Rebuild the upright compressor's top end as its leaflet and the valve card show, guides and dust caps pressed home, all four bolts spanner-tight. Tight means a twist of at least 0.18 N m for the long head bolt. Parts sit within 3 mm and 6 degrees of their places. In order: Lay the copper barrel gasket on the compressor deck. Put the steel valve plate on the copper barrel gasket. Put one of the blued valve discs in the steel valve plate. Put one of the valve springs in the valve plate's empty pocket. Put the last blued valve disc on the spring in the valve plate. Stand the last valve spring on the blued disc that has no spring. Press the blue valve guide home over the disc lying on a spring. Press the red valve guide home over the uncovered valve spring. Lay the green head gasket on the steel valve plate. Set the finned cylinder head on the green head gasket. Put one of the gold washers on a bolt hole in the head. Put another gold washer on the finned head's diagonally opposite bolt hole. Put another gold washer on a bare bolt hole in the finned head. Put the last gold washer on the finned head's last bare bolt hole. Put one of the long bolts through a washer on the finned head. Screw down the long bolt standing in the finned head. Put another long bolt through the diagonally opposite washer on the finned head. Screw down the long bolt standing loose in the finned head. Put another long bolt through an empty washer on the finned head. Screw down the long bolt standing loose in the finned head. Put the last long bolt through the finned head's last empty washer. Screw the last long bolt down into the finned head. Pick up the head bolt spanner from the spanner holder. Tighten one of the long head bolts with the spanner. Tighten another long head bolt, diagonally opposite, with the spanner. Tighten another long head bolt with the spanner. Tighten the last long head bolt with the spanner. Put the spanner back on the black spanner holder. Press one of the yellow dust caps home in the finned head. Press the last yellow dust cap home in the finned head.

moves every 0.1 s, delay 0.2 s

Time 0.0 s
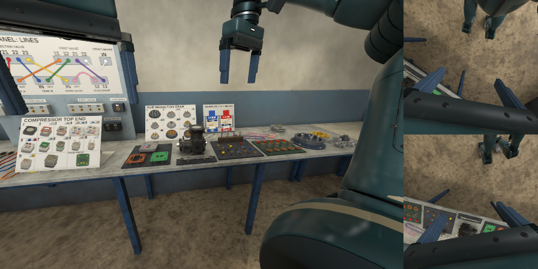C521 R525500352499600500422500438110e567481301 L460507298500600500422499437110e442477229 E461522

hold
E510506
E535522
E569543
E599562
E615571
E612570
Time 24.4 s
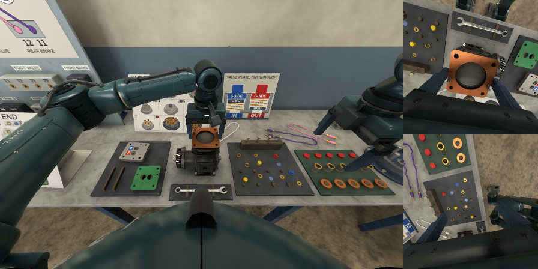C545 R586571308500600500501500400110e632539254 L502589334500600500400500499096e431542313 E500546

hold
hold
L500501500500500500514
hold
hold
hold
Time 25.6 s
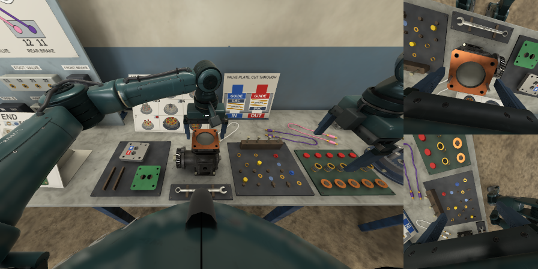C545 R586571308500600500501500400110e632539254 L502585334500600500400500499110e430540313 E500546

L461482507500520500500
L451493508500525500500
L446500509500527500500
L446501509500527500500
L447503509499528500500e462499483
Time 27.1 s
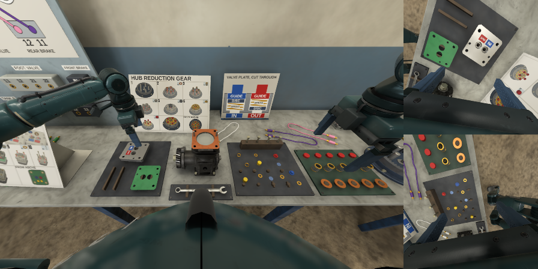C545 R586571308500600500501500400110e633539254 L432600346501600500482500598110e385547287 E500546

L475540504500517501500e496509493
L486535503501510501500e500509498
L495527501
L500515500
hold
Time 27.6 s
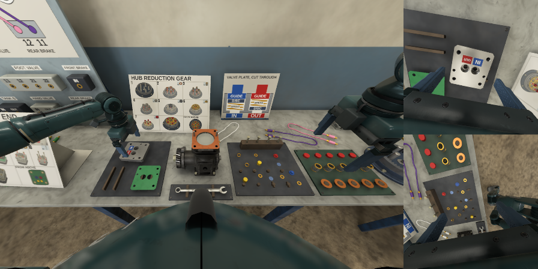C545 R586571308500600500501500400110e633539254 L421619348500600500508500600110e383551284 E500546

hold
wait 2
L500507499
L500515499
L500519499
L500516500
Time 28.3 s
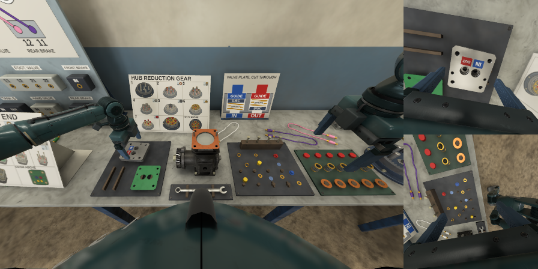C545 R586571308500600500501500400110e632539254 L421622348500600500508500600110e383553284 E500546

L499510500
hold
L500500500
hold
L500500500500500500478
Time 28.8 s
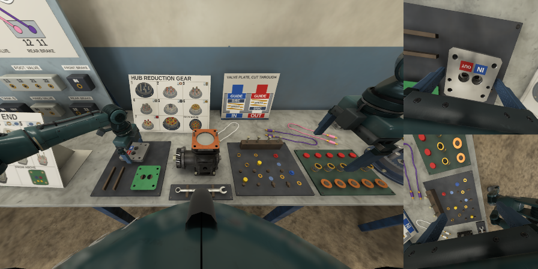C545 R586571308500600500501500400110e632539254 L421628348500600500508500600110e384555284 E500546

hold
hold
hold
hold
hold
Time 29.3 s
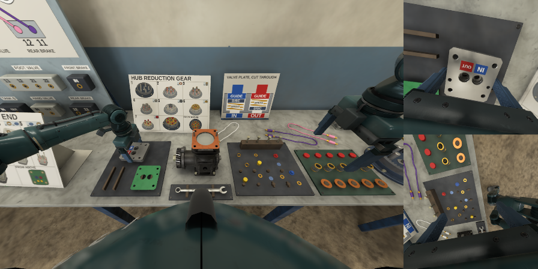C545 R586571308500600500501500400110e632539254 L421628348500600500508500600099e384555284 E500546

L500489500
L502477500500499500500
L510461501500494500500
L519449499501488500500
L528449496501482500500
L534454495501477500500e507486511
L537458494500475500500e510485514
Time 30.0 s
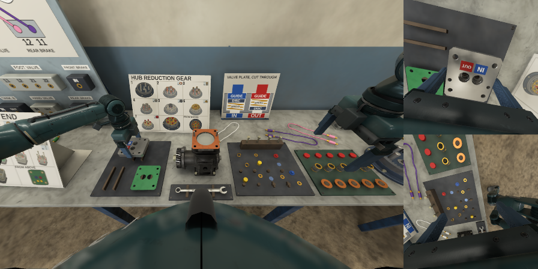C545 R586571308500600500501500400110e633539253 L425615347500600500499500600099e384551285 E500546

L538457495500475499500e513487516
L538457494500475499500e514486516
L538457494501475500500
L538458494501474500500
L540461493500474500500
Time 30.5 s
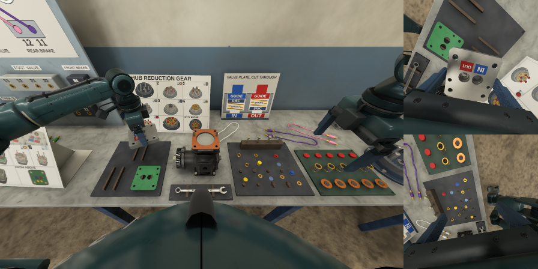C545 R586571308500600500501500400110e633539253 L443594344500600499456501590099e389545292 E500546

L543468492500474500500
L547475492500473500500
L550483492500473500500
L552489492500474500500e537491518
L553493491501475500500e539494517
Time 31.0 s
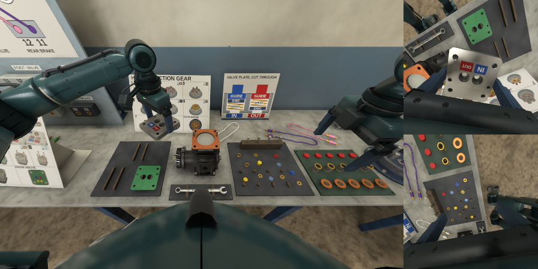C545 R586571308500600500501500400110e633539253 L468577340500600500416500555099e406538304 E500546

L553495490501475500500e541497515
L552496491500475499500e541496512
L548497492500477499500e538495509
L534502494500483500500e527499505
L519507496500490500500e517502503
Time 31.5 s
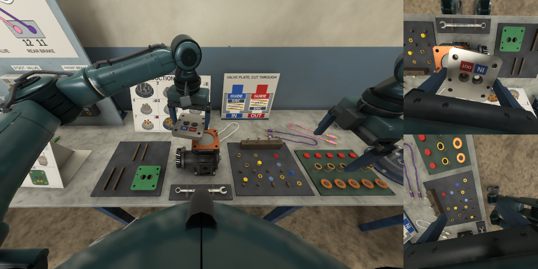C545 R586570308500600500501500400110e632539254 L495575336500600500401500512099e427535312 E500546

L506506498e505504501
Le501501500
hold
hold
L500500499
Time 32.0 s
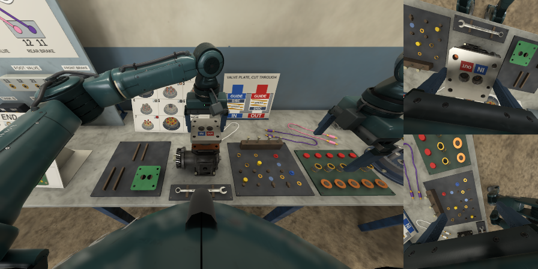C545 R586571308500600500501500400110e633539253 L502579334500600500400500499099e431538313 E500546

L500504499501500501500
L500505499
L501503499500500500500
hold
L500498500
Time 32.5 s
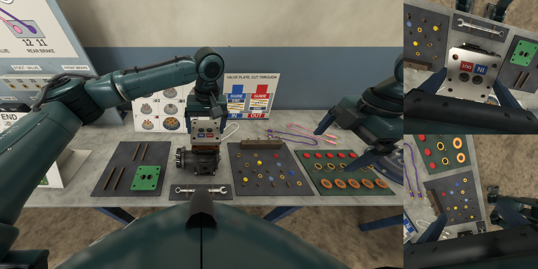C545 R586571308500600500501500400110e633539253 L502582334499600500400499499099e432539313 E500546

hold
hold
L500502499
L500507499
L500510499
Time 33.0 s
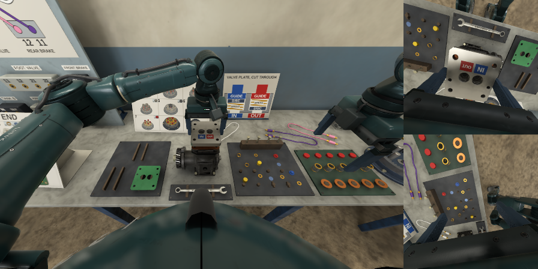C545 R586571308500600500501500400110e632539253 L503584334500600500400500499099e431540313 E500546

L500507499
L500502499
hold
hold
L500496500500500500500
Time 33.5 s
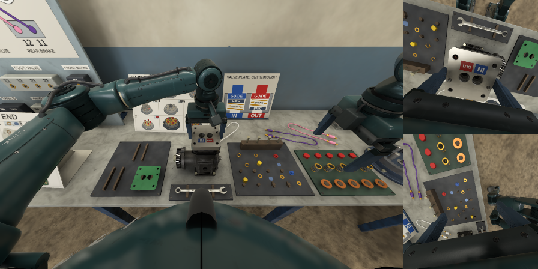C545 R586571308500600500501500400110e633539253 L503588334500600500400500499099e431542312 E500546

hold
hold
hold
L500500499500500500511
hold
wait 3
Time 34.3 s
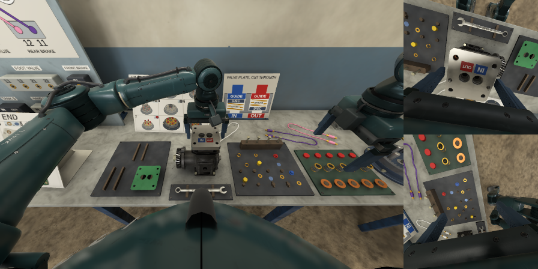C545 R586571308500600500501500400110e632539254 L503587334501600500400501499110e431542313 E500546

hold
R499489500500498500460 L499490500500500501500
R498484501500494500460 L497480499
R493503504500483500460 L485475496
R488529507500473500460 L471478493e472482495
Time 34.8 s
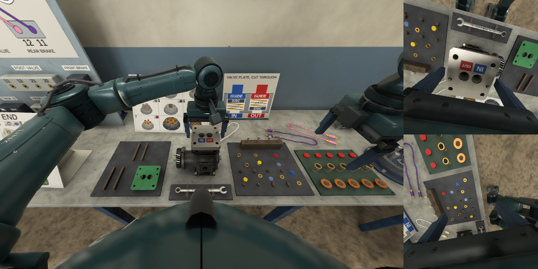C545 R586567308500600500505500400098e632539255 L502583334500600500400500499110e431540313 E500546

R485545510500466500460 L457486491e458481490
R485550510500463500460 L450495489
R485551509501463500460 L448500488
R484551510501463500463 L448502488
R485551510501463501500 L448504487
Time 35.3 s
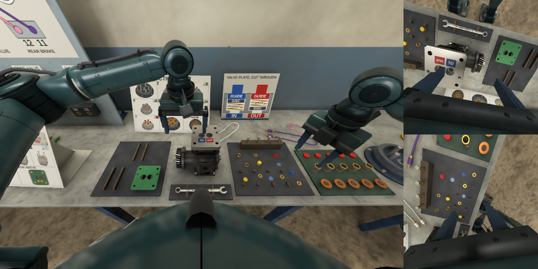C545 R579589313500600500560500420053e631545260 L481577329500600501400500499110e410535306 E500546

R486551509500465501500 L448507487
R489550507501472500500 L448509488
R492547505501481500500 L448511488e458502463
R496538503501490500500e496510504 L449513488
R498528501 L450514488
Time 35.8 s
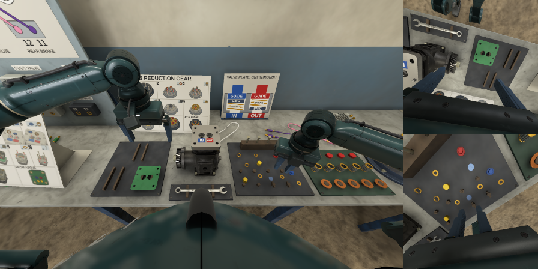C545 R572615317500600500593500463025e627556265 L453581322500600500400500499110e386538290 E500546

R500514500 L450514489
R500505499500500500500 L452513489
L462510491500501500500
L473508494
L486504497
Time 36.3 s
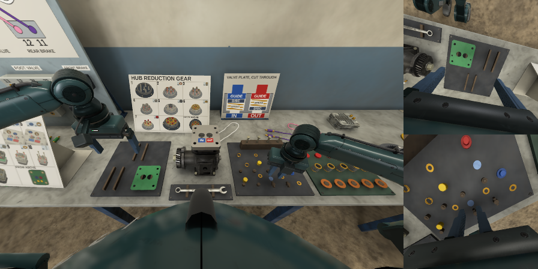C545 R572623317500600500594500466025e626558266 L429588317500600500400500499110e371540268 E500546

hold
L500500500
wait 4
L500500501
hold
hold
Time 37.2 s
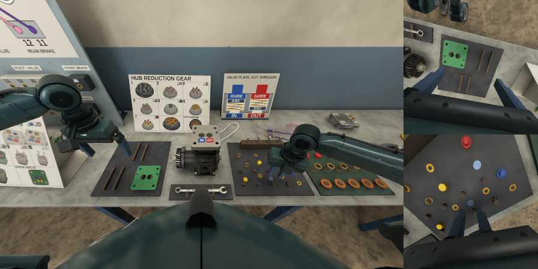C545 R572623317500600500594500466025e626557266 L425589316500600500400500500110e370540265 E500546

hold
R501506501
R501513502
R501517502
R500517502
R500516501
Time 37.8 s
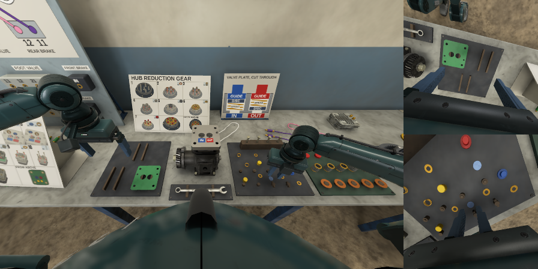C545 R572626318500600500594500466025e625559266 L425589316500600500400500500110e370540265 E500546

R500514500
R500508500
R500503500
hold
hold
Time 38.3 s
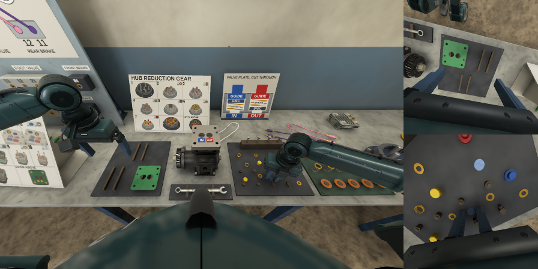C545 R572633318500600500594500466025e624561267 L425589316500600500400500500110e370540265 E500546

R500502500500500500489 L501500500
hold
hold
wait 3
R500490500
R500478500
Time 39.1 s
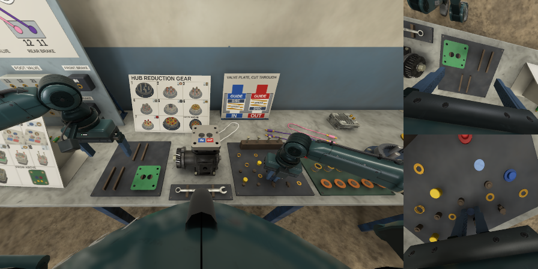C545 R572633318500600500594500466017e624561267 L425589316500600500400500500110e370540265 E500546

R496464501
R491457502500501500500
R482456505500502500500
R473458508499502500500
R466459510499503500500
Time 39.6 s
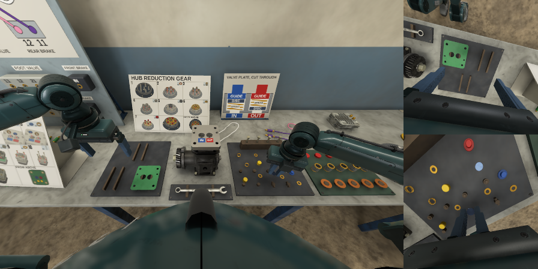C545 R569617319500600501594500465018e625557269 L425589316500600500400500500110e370540265 E500546

R464460510500503500500
R464461510500503500500
R463461510500503500500e474487538
R462462511500504500500e475473537
R461464511500504500500e473465535
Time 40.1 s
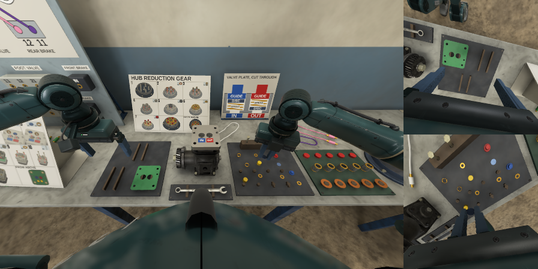C545 R551595324500600500592501460017e613555287 L425589316500600500400500500110e370540265 E500546

R459468511499503500500e470466532
R455474512500503500500e466466530
R451483514500503501500e460476528
R449491515500504501500e455488526
R449497514500503500500
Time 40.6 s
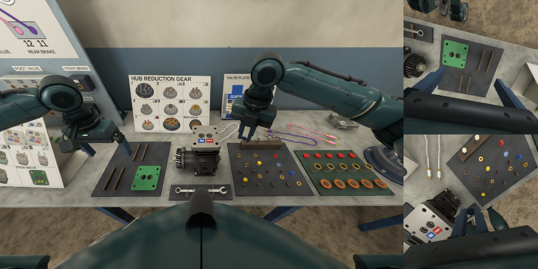C545 R532580329500600500589500455017e600541301 L425589316500600500400500500110e370540265 E500546

R453502513501503500500
R467509509
R484515505
R496512502
L500500500
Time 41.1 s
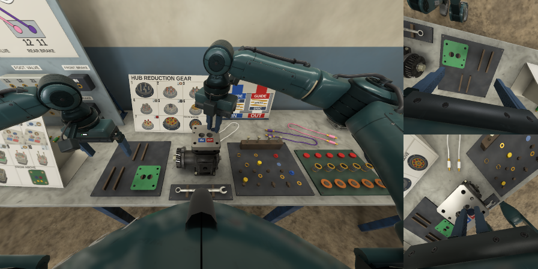C545 R507579335500600500587500450017e577538312 L425589316500600500400500500110e370540265 E500546

hold
hold
R499504500
R498507499
R499508499
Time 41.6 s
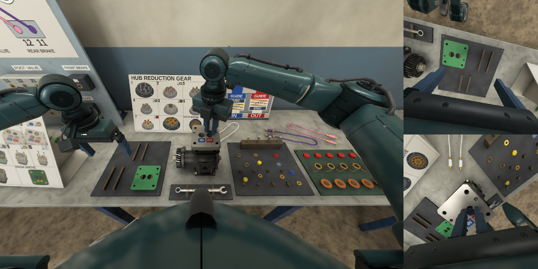C545 R506582336500600500587500451017e577539312 L425589316500600500400500500110e370540265 E500546

R500506500
hold
hold
hold
R500500500500500500510
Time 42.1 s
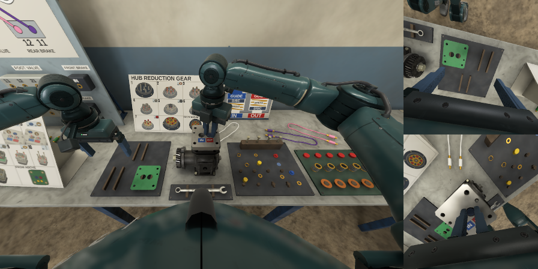C545 R506585335500600500587500451017e577541312 L425589316500600500400500500110e370540265 E500546

R500500500500500500505
hold
hold
hold
hold
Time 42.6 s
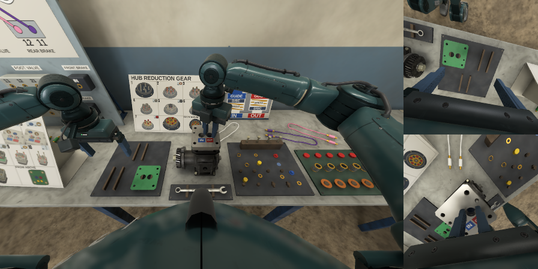C545 R506585335500600500587500451022e577541312 L425589316500600500400500500110e370540265 E500546

R501489500500501500500
R506478502500503500503
R523479507500511500500
R541489513500519500500
R551499516499524500500e537498486
R551508516499526500500
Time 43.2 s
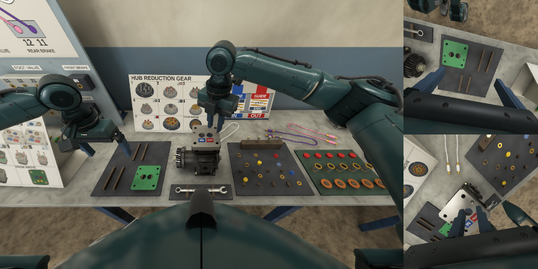C545 R515577338500600501579501438025e583538310 L425589316500600500400500500110e370540265 E500546

R546521514500528500500
R539533511500529500500
R529544508500528499500
R520551506500526499500
R515554505500525500500
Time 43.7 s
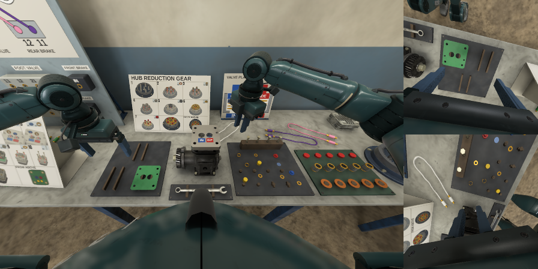C545 R537590345500600500539500408025e598544302 L425589316500600500400500500110e370540265 E500546

R513553504500523500500e506520492
R510552503500518500500
R507548502501513500500
R504540501500507500500
R501530500
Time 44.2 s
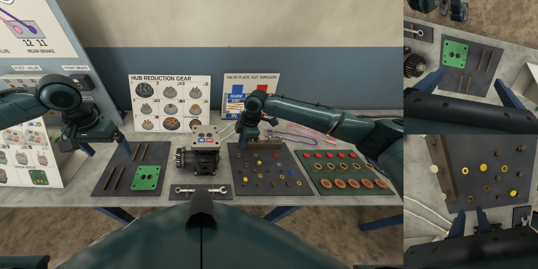C545 R543616347500600500505500400025e600553299 L425589316500600500400500500110e370540265 E500546

R500516500
R500505500501500500500
hold
hold
R499505500
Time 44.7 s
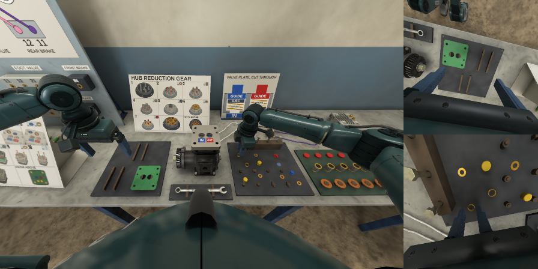C545 R544626347500600500500500400025e600559298 L425589316500600500400500500110e370540265 E500546

R498511500
R498514500
R500512500
R501508500
hold
